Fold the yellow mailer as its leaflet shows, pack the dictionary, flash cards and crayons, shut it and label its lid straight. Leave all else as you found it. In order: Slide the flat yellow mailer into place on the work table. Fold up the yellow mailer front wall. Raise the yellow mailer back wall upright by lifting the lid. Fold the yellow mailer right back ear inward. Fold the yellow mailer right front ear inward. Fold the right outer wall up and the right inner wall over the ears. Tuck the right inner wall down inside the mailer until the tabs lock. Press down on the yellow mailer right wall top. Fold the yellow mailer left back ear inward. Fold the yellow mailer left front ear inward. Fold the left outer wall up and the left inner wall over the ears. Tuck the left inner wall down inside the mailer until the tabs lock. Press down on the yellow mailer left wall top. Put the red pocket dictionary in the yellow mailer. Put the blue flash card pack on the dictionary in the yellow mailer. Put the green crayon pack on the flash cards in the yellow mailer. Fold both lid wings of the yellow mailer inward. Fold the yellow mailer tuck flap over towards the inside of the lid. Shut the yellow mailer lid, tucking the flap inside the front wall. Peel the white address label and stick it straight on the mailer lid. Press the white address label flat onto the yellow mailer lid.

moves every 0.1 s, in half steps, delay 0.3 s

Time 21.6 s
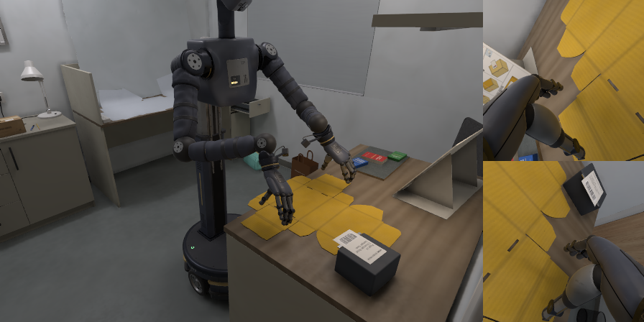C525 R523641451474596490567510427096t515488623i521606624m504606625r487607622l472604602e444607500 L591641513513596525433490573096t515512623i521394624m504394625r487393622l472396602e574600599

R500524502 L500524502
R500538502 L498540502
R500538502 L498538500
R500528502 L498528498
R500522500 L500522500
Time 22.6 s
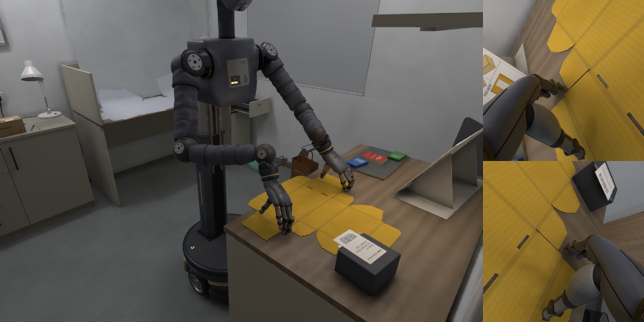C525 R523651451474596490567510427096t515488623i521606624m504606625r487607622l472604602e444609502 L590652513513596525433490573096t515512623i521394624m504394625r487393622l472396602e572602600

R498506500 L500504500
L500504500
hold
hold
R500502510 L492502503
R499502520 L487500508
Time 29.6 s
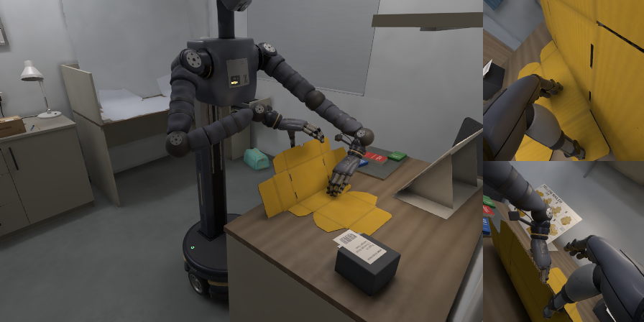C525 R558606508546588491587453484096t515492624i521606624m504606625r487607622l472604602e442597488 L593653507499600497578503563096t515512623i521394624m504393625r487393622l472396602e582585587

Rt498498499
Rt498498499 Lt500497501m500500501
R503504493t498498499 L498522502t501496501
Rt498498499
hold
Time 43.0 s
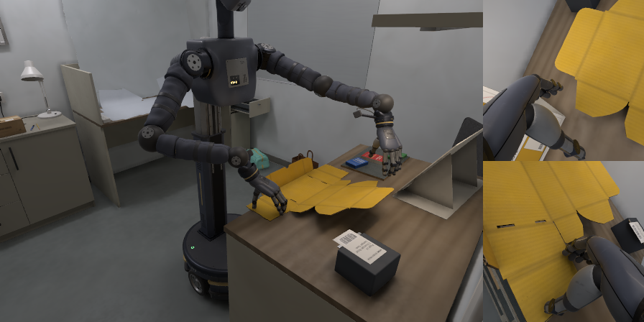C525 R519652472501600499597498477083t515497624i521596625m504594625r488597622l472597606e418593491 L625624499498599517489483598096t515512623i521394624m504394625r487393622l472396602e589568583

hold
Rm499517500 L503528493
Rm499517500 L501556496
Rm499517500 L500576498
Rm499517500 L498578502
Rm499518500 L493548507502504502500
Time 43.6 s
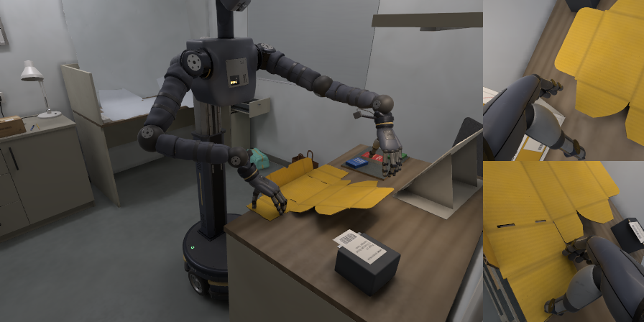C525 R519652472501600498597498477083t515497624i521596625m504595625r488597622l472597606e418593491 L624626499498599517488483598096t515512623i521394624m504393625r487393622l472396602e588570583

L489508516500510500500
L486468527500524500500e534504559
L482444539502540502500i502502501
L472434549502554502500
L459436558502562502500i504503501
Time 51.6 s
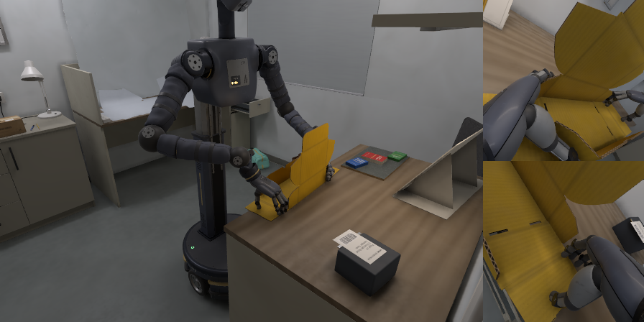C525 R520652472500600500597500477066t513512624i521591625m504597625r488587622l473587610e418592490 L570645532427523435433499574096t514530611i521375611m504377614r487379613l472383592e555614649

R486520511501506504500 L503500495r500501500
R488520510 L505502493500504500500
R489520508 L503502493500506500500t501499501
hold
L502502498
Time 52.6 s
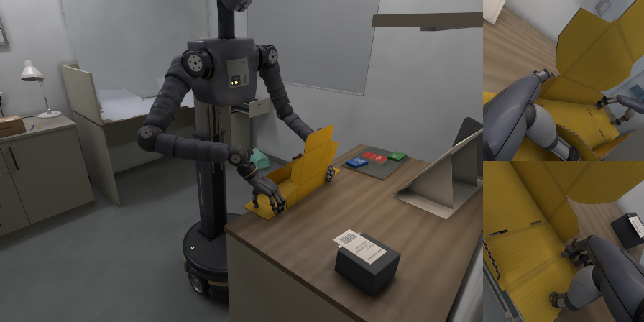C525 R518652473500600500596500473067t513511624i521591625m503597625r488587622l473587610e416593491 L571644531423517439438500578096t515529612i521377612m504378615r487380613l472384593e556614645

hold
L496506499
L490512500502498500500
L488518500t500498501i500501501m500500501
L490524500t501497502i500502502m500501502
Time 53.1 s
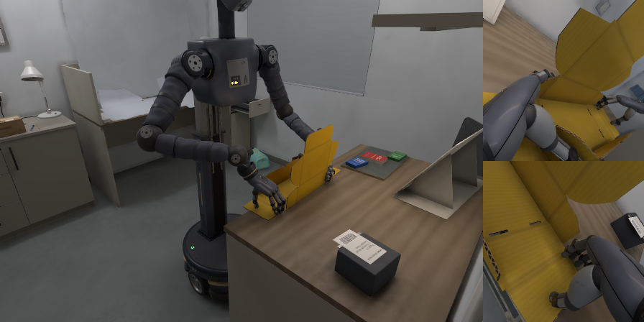C525 R518652473500600500596500473067t513511624i521591625m503597625r488587622l473587610e416593491 L571645531423517439438501578096t515529613i521377612m504379615r488381614l472385594e556614645

L492532499m500502502l499501501
L494538499t501497502i500503502m500503502
L494538499503498508500t499498501i500501501m500502501
Lt499499500m500501500
hold
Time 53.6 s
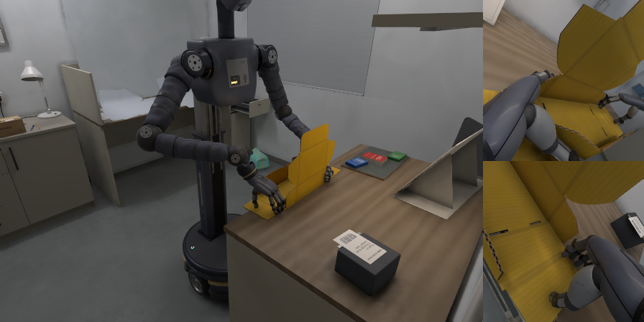C525 R518652474500600500596500473067t513512624i521591625m503597625r488587622l473587610e417593491 L570647531424520438437504578096t516528614i521379614m504380617r488381614l474385594e554615644

L496534501t498501500l497501501
hold
Rl499503499 Lt499501499m500499500
R498502500504502501500i500497500 Li500500499l497501501
R500474498508504501500t502493500i500498500m501495500r500502500l500503499 L496532501
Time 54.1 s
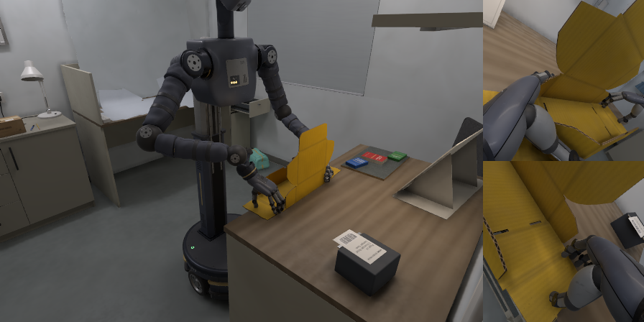C525 R517652474500600500596500473067t513512624i521591625m503598625r488587622l473587610e417593491 L570647531426523437437505577096t516528614i521379614m504381617r488381614l475386595e554615644

R517460479521510490500t501494500i500501500m501494501r500504500l500504499
R537470455541518477500t500495500i500503500m500496500r500505500l500505498
R549490441554524469500 Li500500501
R552496436557526464500t500498500i500501500m500499500
R553498438559526464500
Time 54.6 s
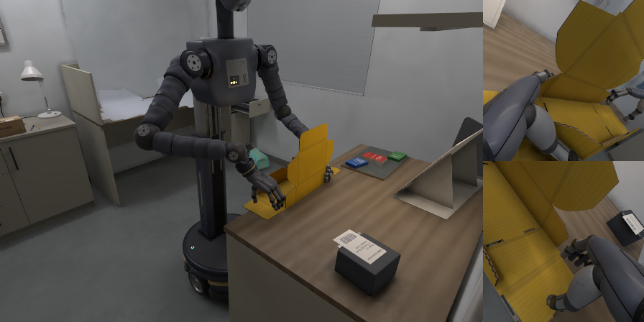C525 R520646471508598516594498465072t515504624i521590625m504592625r488590622l473591608e417591489 L570647531426523437436506577096t515528613i521379613m504380617r488381614l475386595e554615645

R551502441559528464500l500499500
R551504443557528464500
R550506445557526466500l500500501
R545504452550522469500l500501500
R536506461539518477500
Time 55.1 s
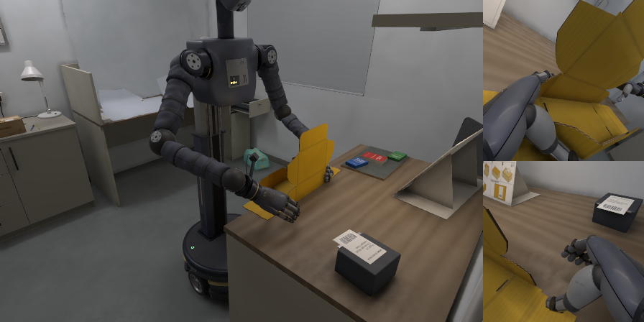C525 R536644456549565558579494439073t515503624i521591625m504591625r488592622l473592608e432598491 L570647531426523437436506577096t515528614i521378614m504380617r488381614l475386595e554615645

R524506476526512485500
hold
R505506495
R503506495500502502500
hold
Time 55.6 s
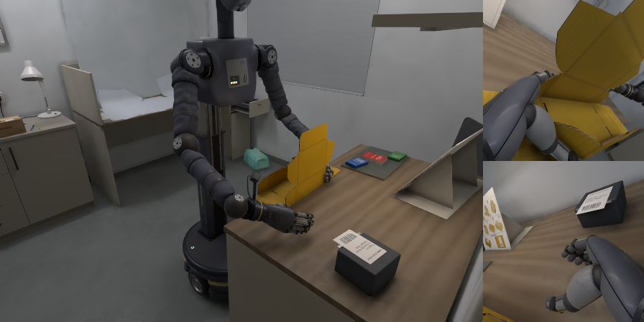C525 R542643450564540565571499430073t515503624i521591625m504591625r488592622l472593608e447602493 L570647531426523437436506577096t515528614i521378614m504380617r488381614l475386595e554615645

Rt500501500i500499500m500499500r500499500l500498501
R508504513t500509500i500491500m500491500r500491500l500491502
R516504536t500506500i500497500m500499500r500494500l500495501
R520504558t501520499i500490500m500495499r500495500l500496500
R522504569t500504500i500495500m500495500r500496500l500496500
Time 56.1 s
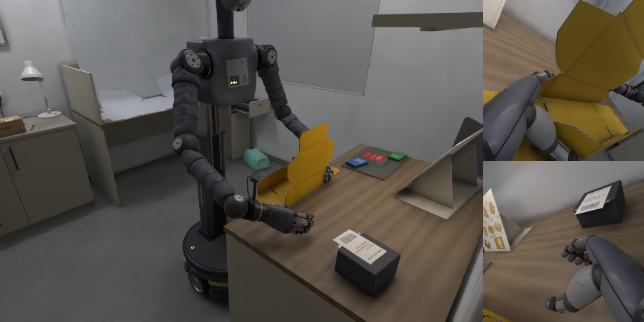C525 R543643451565540565571500429070t515504624i521589625m504589625r488590622l472591609e446602494 L570647531426523437436506577096t515528614i521378614m504380617r488381614l475386595e554615645

R504506570t500503500m500495500r500495500
R476506565i500498500m500495500
R468506562t500508499i500495500m500499500
R481506568t501522496i500489498m500496499e442506528
R508506570t500497500i500500499m500498500e467506522
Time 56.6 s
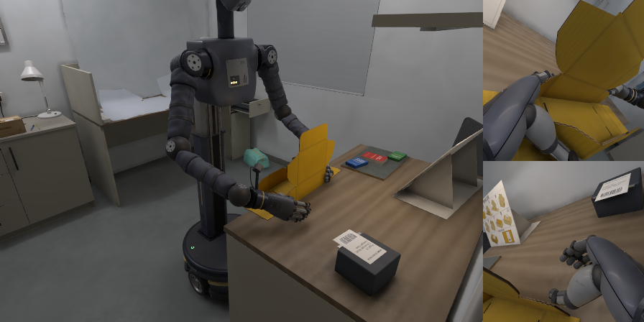C525 R541643470565541564571500429050t515515624i521580626m504581625r488581622l473582609e434608502 L570647531426523437436506577096t515528614i521378614m504380617r488381614l475386595e554615645

R535506565t500488501i500504500e496508515
R559504549t500478503
R572506532t501479503
R568502505t502488500
R553504487t502494500
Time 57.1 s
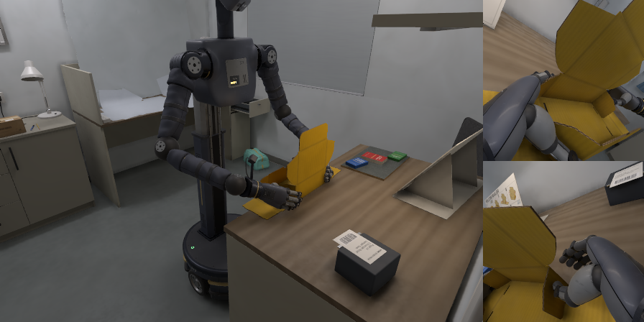C525 R547643486565540565571500429050t514514624i521579625m504579625r488580622l473582609e428610507 L570647531426523437436506577096t514528613i521378614m504380617r488381614l475386595e554615645

R534504482t502499500
R516502489t501503500
Rt501506500
R506504497t501507500
Rt500508500
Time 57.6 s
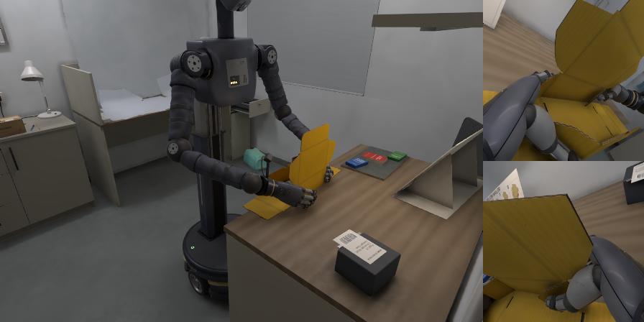C525 R555643485565540565571500429059t515505624i521579625m504579625r488580622l473582609e438610505 L570647531426523437436505577096t514528613i521377613m504380617r488381614l475386595e554615645

Rt500508500
R495504495t500507500
R467504495t500506500
R436504491500498500500t500505500
R417506467
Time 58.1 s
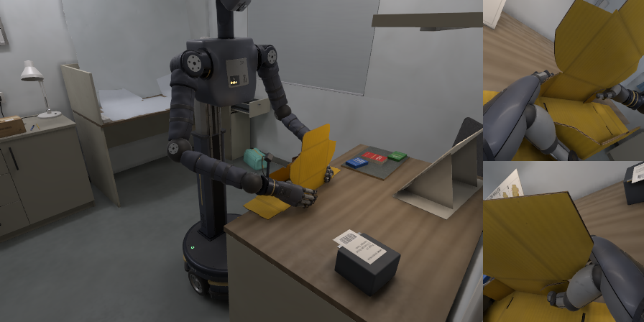C525 R555643485565540565571500429052t516512624i521579625m504579625r488580622l473582609e437610506 L570647531426523437436506577096t514528614i521377613m504380617r488381614l475386595e554615645

R418506449t499500500
R434504446t499498500
R449504464
R455506495e458488505
R450506527
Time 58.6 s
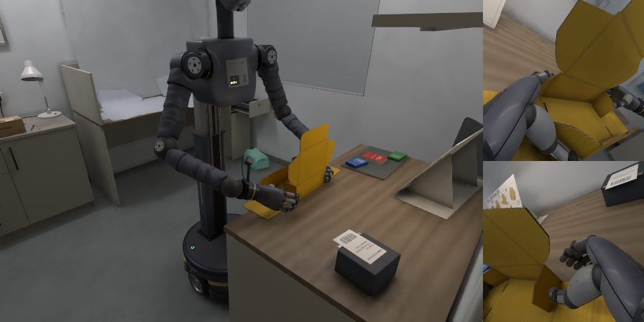C525 R535643477564540565571499430048t515516624i521579625m504579625r488580622l473582609e424608507 L570647531426523437436506577096t514528614i521378614m504380617r488381614l475386595e554615645

R435506547
R422506558
R419506560
R419506560
R421506560
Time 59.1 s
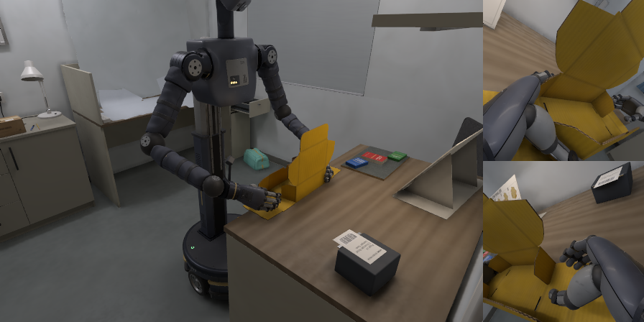C525 R518644485564540565571499430049t515515624i521579625m504579625r488580622l473582609e407605513 L570647531426523437436506577096t514528614i521378614m504380617r488381614l475386595e554615645

R433506560
R471506558e464482539
R514504544e490496512
R548504508e519512483
R567502477e540522461
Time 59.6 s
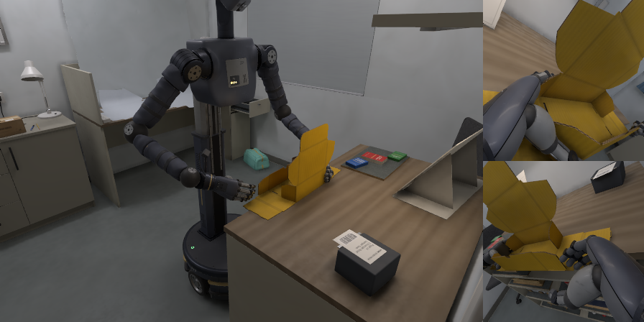C525 R499644503564540565571499430049t515515624i521579625m504579625r488580622l473582609e390599528 L570647531426523437436506577096t514527614i521378614m504380617r488381614l475386595e554615644

R578502467e551524453
R580502482e552522459
R581500511e546520472
R571500535500500502500e534516486
R548502557e514508500
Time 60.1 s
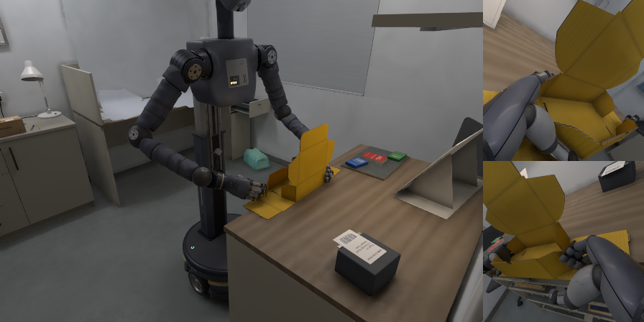C525 R517644500564540565571499430049t515515624i521578625m504579625r488580622l473582609e400604520 L570647531426523437436506577096t514527614i521378614m504380617r488381614l475386595e554615645

R525504563e497502507
R503504556
R494504539
R495504517
R501504504
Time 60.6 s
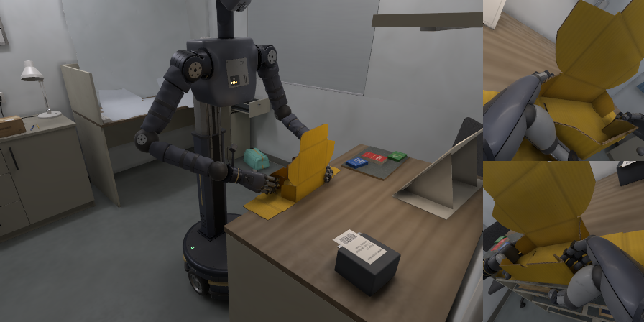C525 R524644514564540565571500430050t515515624i521581625m504579625r488580622l473582609e403605520 L570647531426523437436506577096t514527614i521378614m504380617r488381614l475386595e554615645

hold
Ri500497500
R499504492t500493500i501504501m500505500r500506500l500506500 Ll498500501
R487502470t500484500i501514500m500515500r500515500l500511498 Li500501500l499500500
R470502444t500477500i501524499m500523500r500522500l500516495 Lt500501499i500499499m500499499r500499499l500499499
R451502425t500479498i500523496m500522499l500513495 Lt500503498i500497498m500497498r500497498l500498498
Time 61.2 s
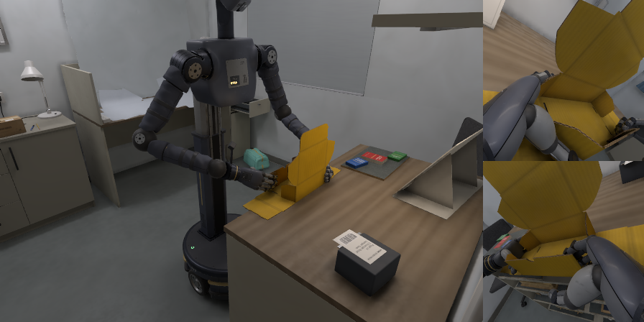C525 R523644516564540565571499430053t515514624i521583626m504582625r488581622l472584610e401605521 L570647531426524437437506577096t515528614i521378614m504380617r488381614l475386595e554615645

R443502424i499511498m500513500r500510499l500512494 Lt500504497i500495497m500496497r500496497l500497497
R449502438m500504500r500506500 Lt500503497i500496497m500496497r500496497l500496497
R462504458494502501500r500504500 Lt500503497i500497497l500498498
R472508478478506500500 Ll500497497
R477512496459510499500i500499500 Li500499498l500495495
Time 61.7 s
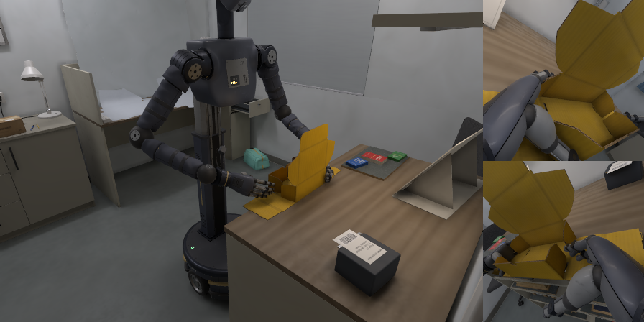C525 R510644500564540565571500430096t515489623i521606624m504607625r488604622l473602604e397602522 L570647531426524437436506577096t515533610i521374611m504376614r488377611l475385594e554615645

R474516504443514499500l499502499 Li500499499l500495495
R470518505433518499500
R468520503429518498500l499502499 Lt500499501l500495495
R468522503429518498500
R468524503429518500500 Li500501501l500495494
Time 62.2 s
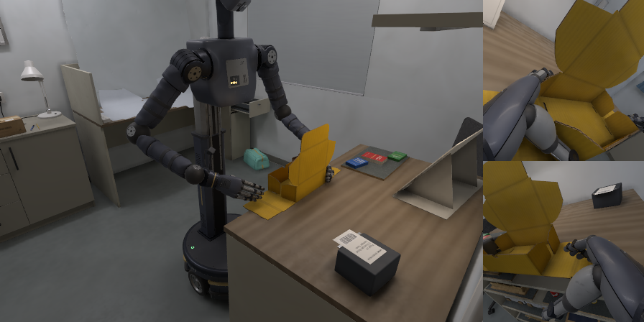C525 R502647497569558542565474429096t515488623i521605624m504607625r487607622l473603603e392603540 L570647531426524437437506577096t514534608i521372608m504375613r488376610l474383593e554615645

R470526503429518500500 Lt500499500
R470530505429518500500e598512611 Ll501495494
R476540504433518501500e580508568 Ll501494493
R488570500450520502500e563514522 Lt501498501i499501501
R503592495468518501500e548524486 Ll501495494
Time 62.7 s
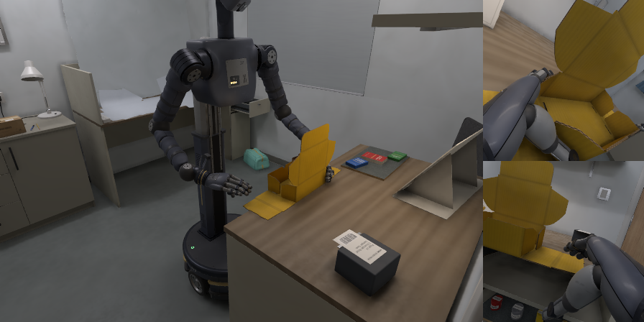C525 R491653497573565481552428454096t515488623i521605624m504607625r487607622l472604602e411609579 L570647531426523437437506577096t514534608i521372609m504375613r488376610l474382592e554615645

R520590486484514503500e534528464 Lt501498502l502496495
R534568476496510503500e521526454
R542536462e506520448
R542504459500500502500e497514458
R528474471500494502500 Li501500500l503496494
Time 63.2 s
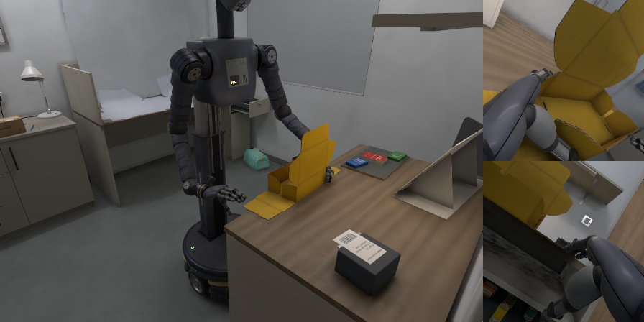C525 R492672494568556454546417468096t515488623i521605624m504607625r487607622l472604602e423615576 L569647531425523438437506577096t515533610i520373610m504375613r488376610l473381591e554615644

R512460486500494502500 Lt500501500
R505474495500496502500
R506492497
hold
R504502497 Ll504496494
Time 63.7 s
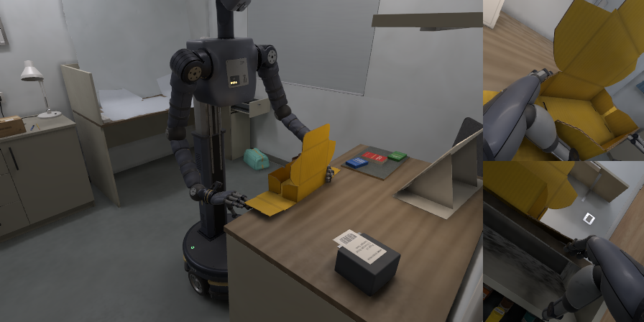C525 R498667489569557456548418469096t515488623i521605624m504606626r487607622l472604602e420616570 L570647531426523437437506577096t515533610i521373610m504375613r488376610l473381590e554615644

Rt500504501i500497501m500499499r500498500l500499501
R503490491500486500500t500516502i500485502m500490500r500490500l500493504 Lt499500499
R499474482500466500500t500518502i500484502m500489500r500489500l500492504
R499460472500448502500t500515501i500487500m500488500r500489500l501492504
R503450469501436504500t500511500i500491500m500488500r500489500l501491504e433482367 Lt500499500
